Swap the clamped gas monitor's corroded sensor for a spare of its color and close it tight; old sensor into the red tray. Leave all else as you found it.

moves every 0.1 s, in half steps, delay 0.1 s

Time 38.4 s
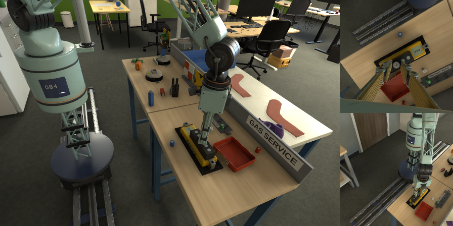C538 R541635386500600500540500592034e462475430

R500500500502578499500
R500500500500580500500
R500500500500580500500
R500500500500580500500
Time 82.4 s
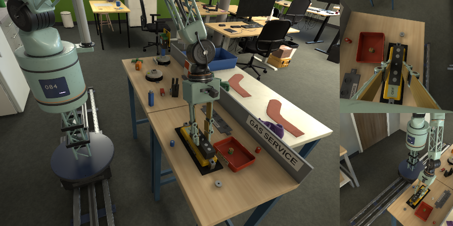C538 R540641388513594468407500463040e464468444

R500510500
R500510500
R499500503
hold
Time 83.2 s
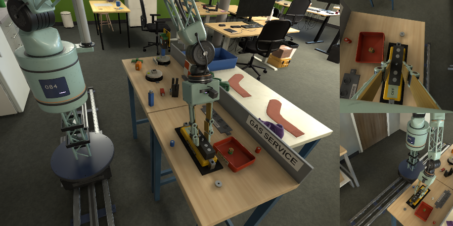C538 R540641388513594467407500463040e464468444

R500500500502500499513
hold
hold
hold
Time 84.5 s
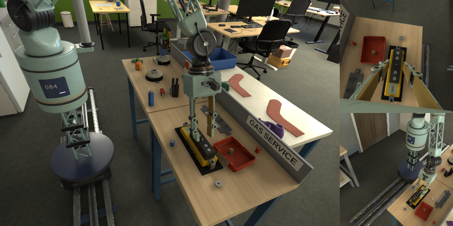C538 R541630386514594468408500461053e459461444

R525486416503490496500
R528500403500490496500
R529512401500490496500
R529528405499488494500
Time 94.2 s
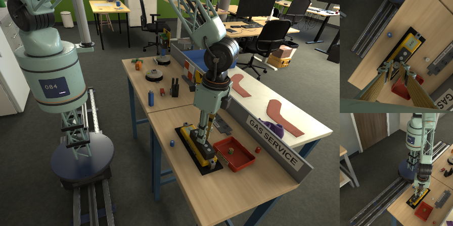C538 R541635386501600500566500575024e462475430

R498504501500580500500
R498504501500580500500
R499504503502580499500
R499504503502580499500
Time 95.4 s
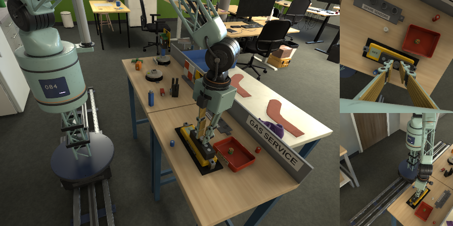C538 R541635386499600499548500412024e462475430

R500504500500580500500
R501504502500580500500
R501504502500580500500
R500504500499562498500
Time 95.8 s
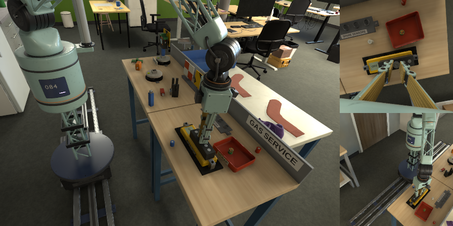C538 R541635386499600500496500400024e462475430

R500504500500530500500
hold
hold
R500500500500500500500
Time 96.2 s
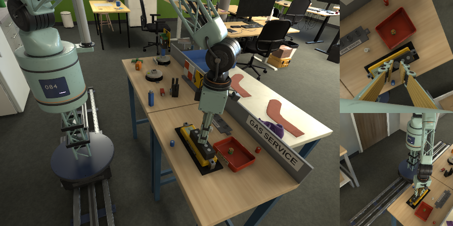C538 R541635386499600500475500403024e462475430

hold
hold
hold
R500500500500500500510
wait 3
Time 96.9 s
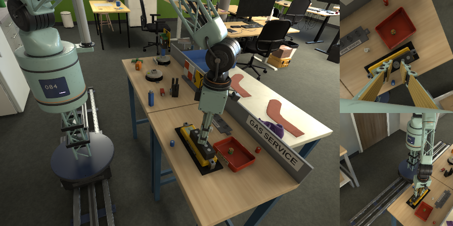C538 R541635386499600500474500403035e462476430

R500500500500498500500
R500500500500474500500
R500502500500446500500
R500502500500432500500
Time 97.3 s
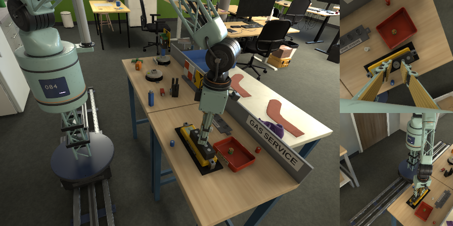C538 R541635386499600500482500402034e462475430

R500502500500426500500
R500500500500422500500
R500500500500420500500
R500500500500420500500
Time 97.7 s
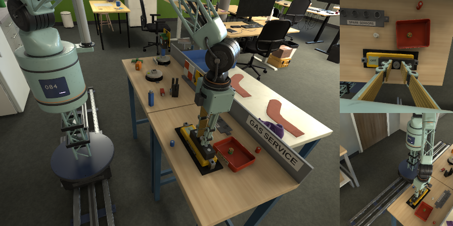C538 R541636386499600499544500410034e462475430

R500500500500418500500
R500500500500420500500
R500500500500420500500
R500500500500420500500
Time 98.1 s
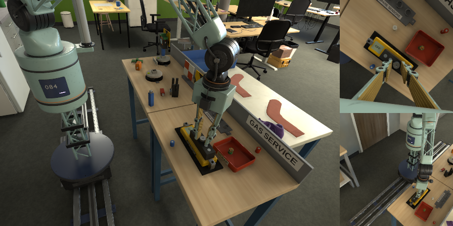C538 R541636386500600499584500446034e462475430

R500500500500420500500
R500500500500420500500
R500500500500420500500
R500500500500420500500
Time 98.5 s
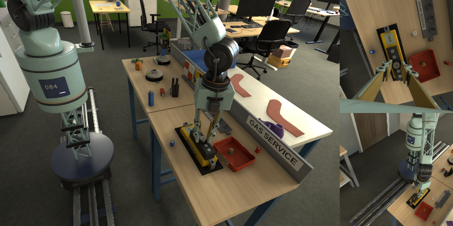C538 R541636386500600499600500504034e462475430

R500500500500420500500
R500500500500420500500
R500498500500420500500
R500498500500420500500
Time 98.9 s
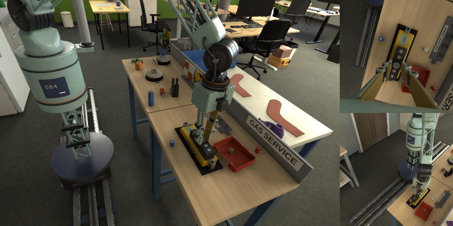C538 R541636386501600500579500561034e462475430

R500500500500420500500
R500500500500420500500
R500500500500420500500
R500500500500420500500
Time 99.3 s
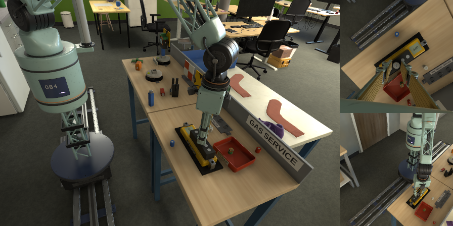C538 R541636386501600500530500596034e462475430

R500500500498420501500
R500500500498418501500
R501500502500418500500
R500500500500420500500
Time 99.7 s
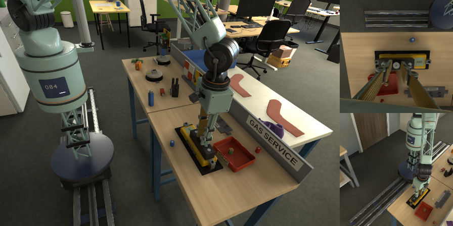C538 R541636386500600500468500595034e462475430

R500500500500420500500
R500500500500420500500
R500500500500420500500
R500500500500420500500
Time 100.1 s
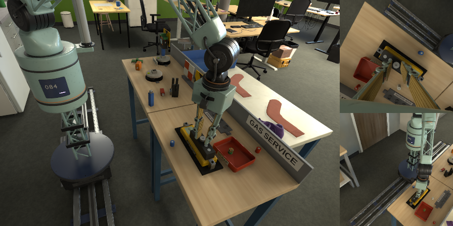C538 R541636386500600500419500559034e462475430

R500500500500420500500
R500500500500424500500
R500500500500450500500
hold
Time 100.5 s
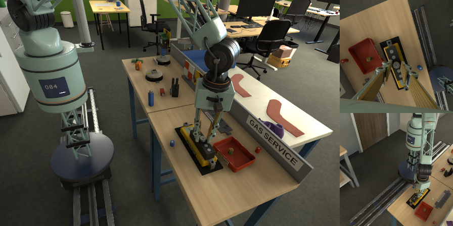C538 R541636386500600501400500503034e462475430

hold
hold
R500500500500500500486
hold
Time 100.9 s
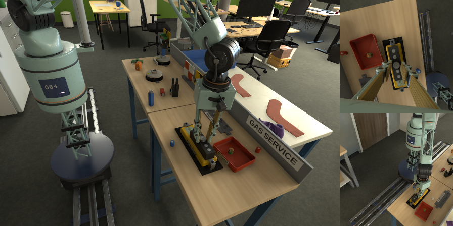C538 R541635386500600501400500495034e462475430

hold
hold
hold
hold
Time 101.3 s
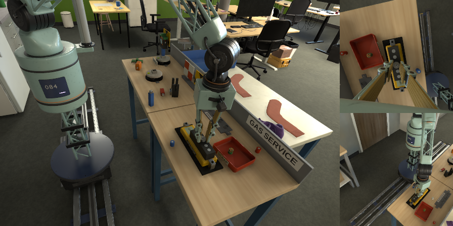C538 R541636386500600501400500495025e462475430

R500500500500516500493
R500500500500548500504
R500500500500572500500
R500500500500580500500
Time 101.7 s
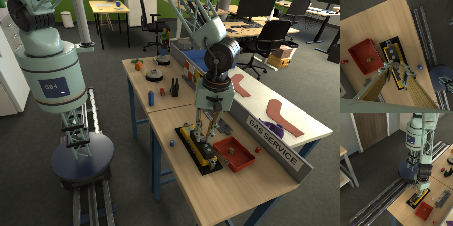C538 R541636386500600500402500519024e462475430

R500500500500580500500
R500500500500580500500
R500500500500580500500
R500500500500582500500
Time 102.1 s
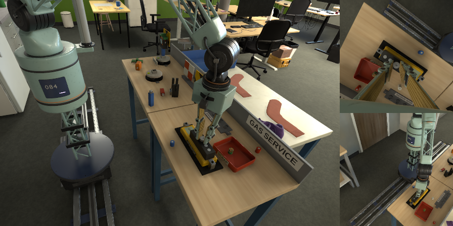C538 R541636386500600500431500572025e462475430

R500500500500582500500
R500500500500580500500
R500500500500580500500
R500500500500580500500
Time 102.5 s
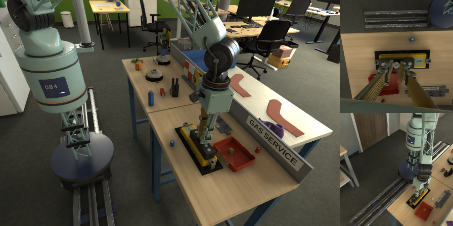C538 R541636386500600500486500599025e462475430

R500500500500580500500
R500500500500580500500
R498500501500582500500
R498500501500582500500
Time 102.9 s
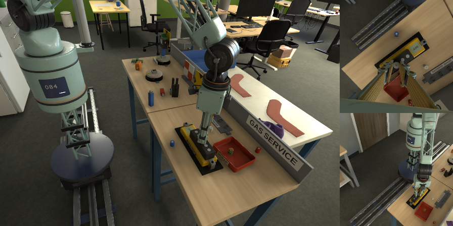C538 R541636386500600500546500589025e462475430

R498500501500580500500
R500500500500580500500
R500500500500580500500
R500500500500580500500
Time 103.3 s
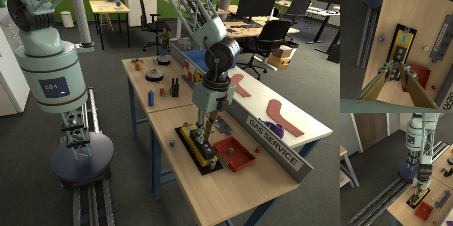C538 R541636386500600499589500546025e462475430

R498500501500580500500
R500500500500580500500
R500500500500582500500
R500500500499582498500
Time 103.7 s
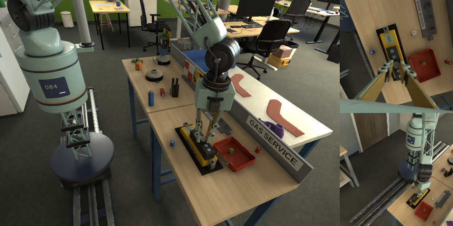C538 R541636386500600500599500486025e462475430

R500500500500580500500
R500500500500580500500
R500498500500580500500
R500498500500580500500
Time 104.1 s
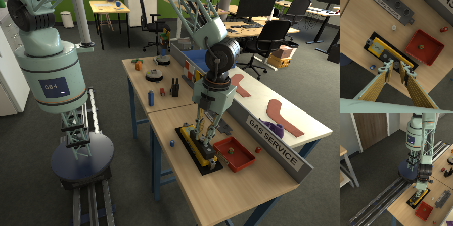C538 R541636386499600500567500426025e462475430

R500498500500580500500
R500498500500582500500
R500498500500582500500
R500498500500580500500
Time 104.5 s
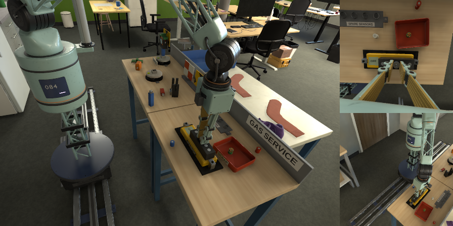C538 R541636386499600500519500402025e462476430

R500498500500576500500
R500498500500550500500
hold
R500498500500502500500
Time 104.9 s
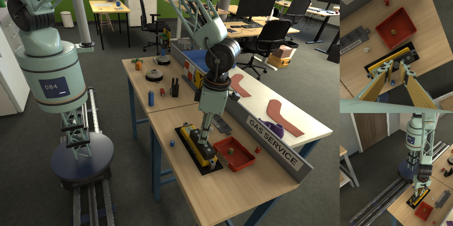C538 R541636386499600500475500403025e462476430

hold
R500498500500500500510
hold
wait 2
R500500500500496500500
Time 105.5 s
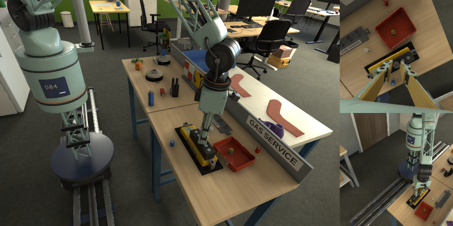C538 R541635386499600500474500403035e462476430

R500502500500470500500
R500502500500438500500
R500500500500422500500
R500500500500418500500
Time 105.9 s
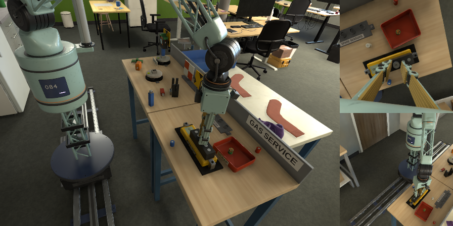C538 R541636386499600500506500400035e462476430

R500500500500420500500
R500500500500420500500
R500500500500420500500
R498500501500420500500
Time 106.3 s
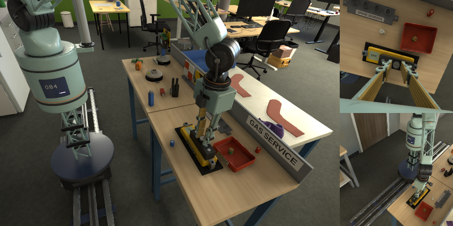C538 R541636386500600500556500417035e462475430

R500500500500420500500
R500500500500420500500
R500500500500420500500
R500500500500420500500
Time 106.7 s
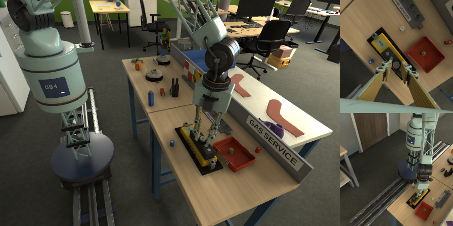C538 R541636386500600500594500465035e462475430

R500500500500420500500
R500500500500420500500
R500500500500420500500
R500500500500418500500
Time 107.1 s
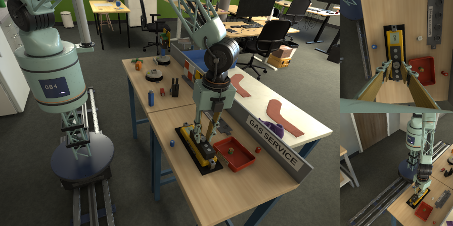C538 R541636386500600500594500533035e462475430

R500500500500420500500
R500500500500420500500
R500500500500420500500
R500500500500420500500
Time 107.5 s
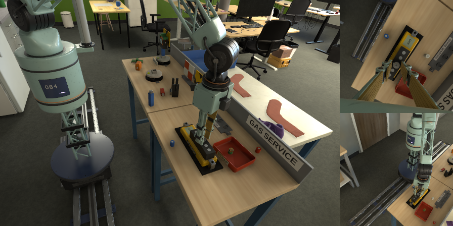C538 R541636386500600500564500577035e462475430

R500500500500420500500
R500500500500420500500
R500500500500420500500
R500500500500420500500
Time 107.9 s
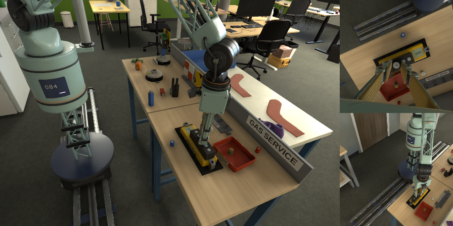C538 R541636386500600500500500600035e462475430

R500500500500420500500
R500500500500420500500
R500500500500420500500
R500500500500420500500
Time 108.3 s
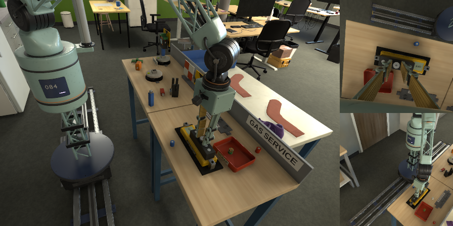C538 R541636386500600501449500586035e462475429

R500500500500420500500
R500500500500420500500
R500500500500420500500
R500500500500418500500
